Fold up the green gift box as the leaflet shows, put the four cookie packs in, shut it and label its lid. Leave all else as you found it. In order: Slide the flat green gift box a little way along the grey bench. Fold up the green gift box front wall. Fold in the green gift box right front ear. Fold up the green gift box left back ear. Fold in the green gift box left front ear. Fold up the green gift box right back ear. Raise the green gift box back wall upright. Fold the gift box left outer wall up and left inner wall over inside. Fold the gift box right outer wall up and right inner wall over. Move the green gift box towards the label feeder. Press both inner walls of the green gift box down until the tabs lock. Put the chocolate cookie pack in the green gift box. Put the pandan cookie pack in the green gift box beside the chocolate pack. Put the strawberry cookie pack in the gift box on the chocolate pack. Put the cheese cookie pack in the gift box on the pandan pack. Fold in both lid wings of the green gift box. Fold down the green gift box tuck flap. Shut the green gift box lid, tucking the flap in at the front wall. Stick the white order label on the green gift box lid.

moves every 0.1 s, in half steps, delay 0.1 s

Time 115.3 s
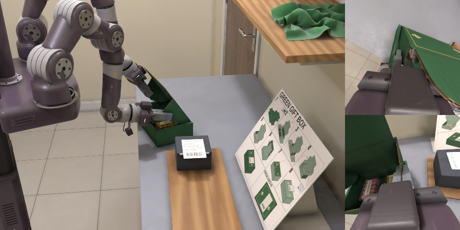C529 R492698605591525534534503406006e442613590 L470697650554584512546483413010e423580639

R496502498500500498500 L448440499514522509519
L447454509502512528500
L451470519494504542500
L459478522492500540500
L479490513495498522500
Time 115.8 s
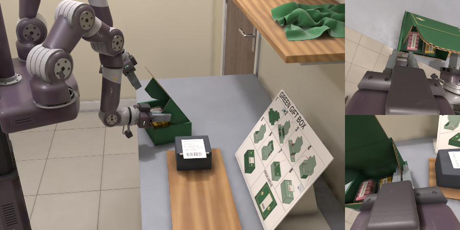C529 R491698605591522536536504407006e442616589 L457686653537592510537495407030e414568640

Le470512492
L498500496500498502510
L497492518497500520500
L493480550487502547509
L501468556489526547500
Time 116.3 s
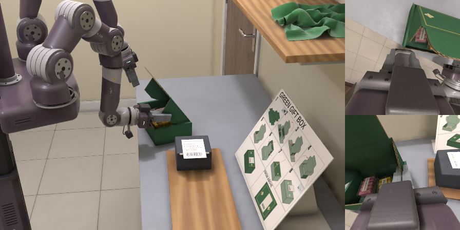C529 R491698605591522535535503406006e442617590 L455684659516599505538499408049e415566644

L518460539498566526509
L529460524506592508500
L531460518506598502506
L539464510506600498500
L552468495508600496506
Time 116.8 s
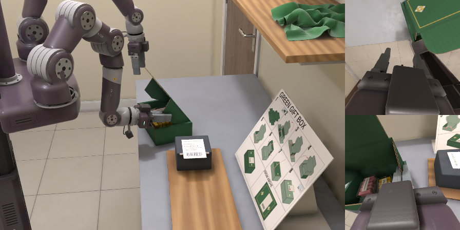C529 R492698605591522535535503406006e442617590 L461675666505600502469503405064e416565647

L561474480510598495500
L566476470510598493500
L559480447506574494500
L551482417502542494500
L542484394500516496500
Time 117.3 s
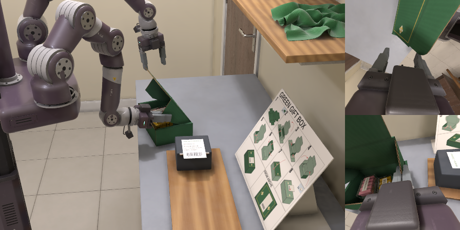C529 R492698604592522533534503406006e442617590 L478669658510599503410511458070e421565643

L541486384496502496500
L534496404
L517500449
hold
hold
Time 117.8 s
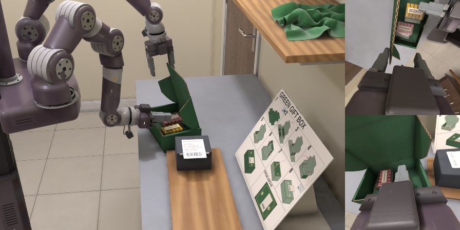C529 R492698604591523534534503406000e441617590 L486666637512599502408512462070e424566632

hold
hold
L498500498
hold
hold
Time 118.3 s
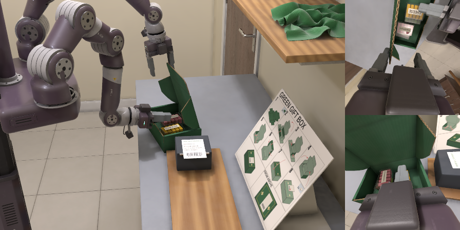C529 R492698605591522534535503406000e442617590 L485666638512599501409512461070e424565632

hold
hold
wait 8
R471492476500500500510 L504472500
R451484453498498502515 L512446499
R471476442489492509500 L514434499
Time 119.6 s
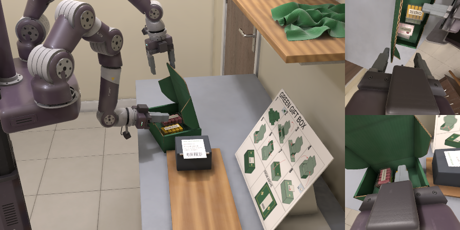C529 R488697601591523535535503406011e440616590 L487662638513599501409512461070e423565632

R508470438481484517505 L506440492500498500500
R530468438477478523500 L474462464496482498500
R536468438475476525505 L444486437492464496500
R532464436477472523500 L446518431490446493500
R530462438479470521505 L469546440486432495500
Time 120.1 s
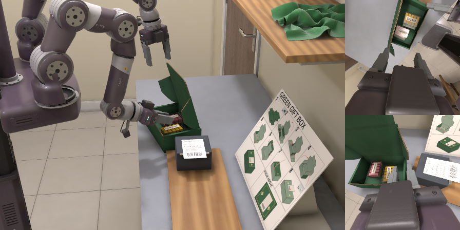C529 R493689584576548544554493416025e458592562 L480654627516599500422513439070e414556627

R534462438481468521500 L493570448484420497500
R533468444483468519500 L511584457482416497500
R520482461489480511500 L520590459482416497500
R507492484 L524592463484418495500
L530596470490428495500
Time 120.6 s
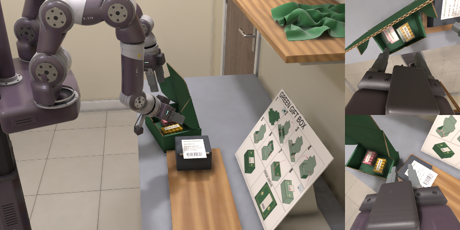C529 R499682573558562552571493430030e459577542 L483676614520598499487502401070e424569620

R496496502500500500500 L539596478496440496500
L543596480500444494500
L541588482502450492500
L525556489500468494500
L508524496
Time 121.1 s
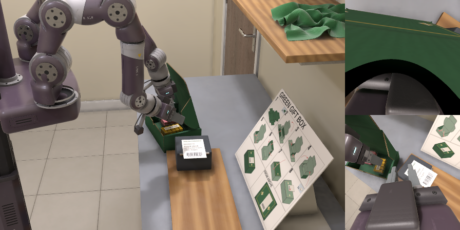C529 R499682573558563552571493430030e459577542 L493699609522597508533501405070e435588614

L500504502500498498500
hold
hold
L500500500
hold
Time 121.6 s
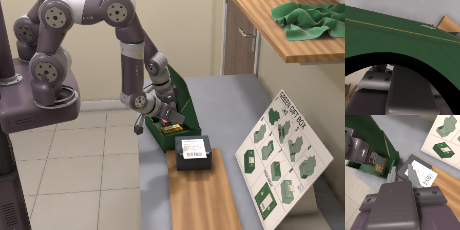C529 R499682573558562552571493430030e459577542 L494700609522597509535500406070e436591613

L498502502500500498500
L504518504500500494500
L512536507503500490500
L514544509503498490500
L512546507502498492500
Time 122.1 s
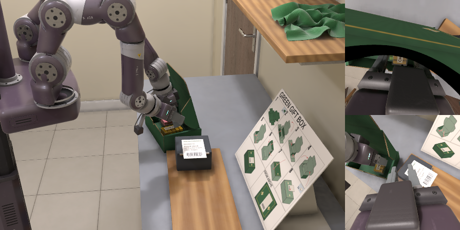C529 R499682573558562552571493430030e459577542 L496706610527596510535500406070e437595613

L508546504
L502544504500500498511
L498526508
L493506514500502498512
L491498516
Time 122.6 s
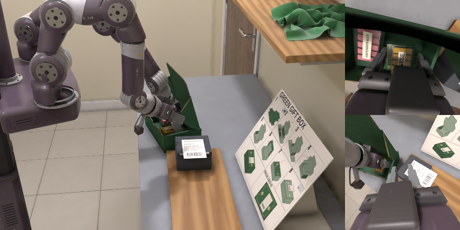C529 R499682573558562552571493430030e459577542 L498716611529595511536500407092e439606613

L491498514500500500497
L495498510
L498498504500500500497
hold
L498498500500500500497
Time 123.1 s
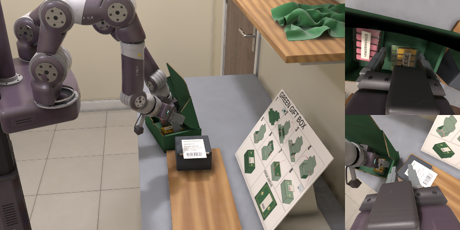C529 R499682573558562552571493430030e459577542 L497716614529595511535500406087e439605614

hold
L496498502500500500497
hold
L498498502500500498497
hold
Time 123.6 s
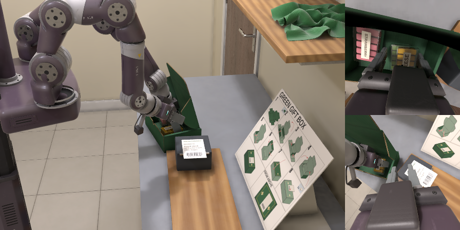C529 R499682573558562552571493430030e459577542 L497716614529595511535500406078e439605614

L498498500500500500497
hold
L496498502500500500497
L496498502
L498498502500500500497
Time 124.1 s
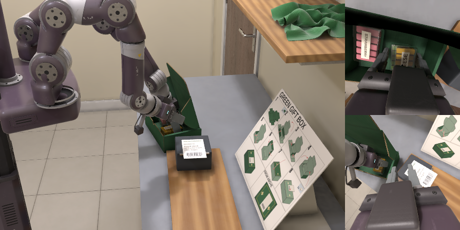C529 R499682573558562552571493430030e459577542 L496716614529595511535500406072e439605614

hold
L498498500500500500497
hold
L498498500500500500497
hold
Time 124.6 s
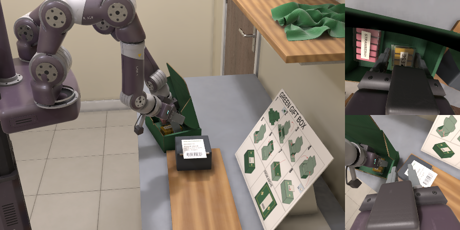C529 R499682573558562552571493430030e459577542 L497716613529595511535500406063e439605614

L496498502500500498497
hold
L498498502500500500497
hold
L498498500500500500497
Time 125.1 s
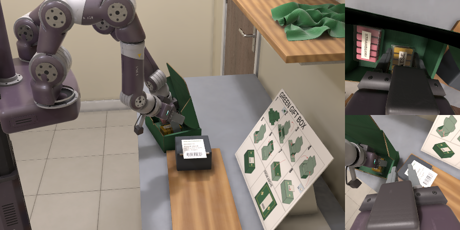C529 R499682573558562552571493430030e459577542 L497716614529595511535500406057e439605614

hold
L498498502500500500497
L508498502
L516496503
L512496503
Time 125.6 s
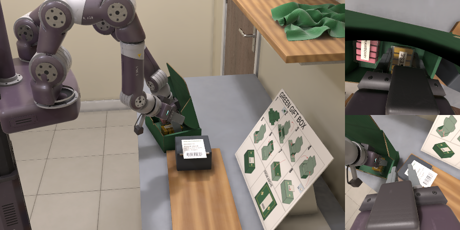C529 R499682573558562552571493430030e459577542 L499716614529595511535500406056e440606614

hold
L498498502498500500497
hold
hold
L498498500500500498510
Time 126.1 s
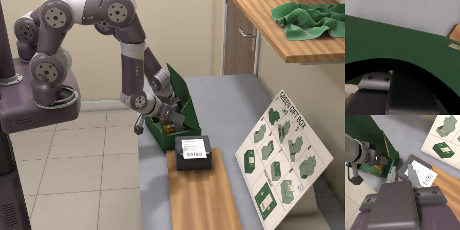C529 R499682573558562552571493430030e459577542 L499716614529595510536499407056e440606615

hold
hold
L498498502
L494490502
L482452501
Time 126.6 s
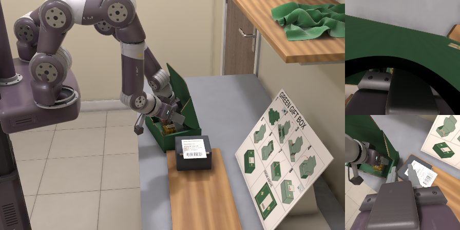C529 R499682573558562552571493430030e459577542 L499716614529595510536499407066e440605615

L468412500500500500497
L451400511500504502500
L440406527500508504497
R498498502 L437418544498516508500
R500500506 L436428560497526510497
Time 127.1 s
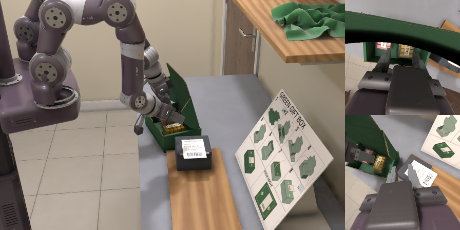C529 R499682573558562552571493430030e459577542 L489694617529595508531499405060e432585617

R498504526500500496500 L442434569497532510500
R497506548503500490500 L448436575502540508497
R495508558505500488500 L461448588516556507500
R495508554505502488500 L480466597530568504497
R496504534 L509486595526556503500
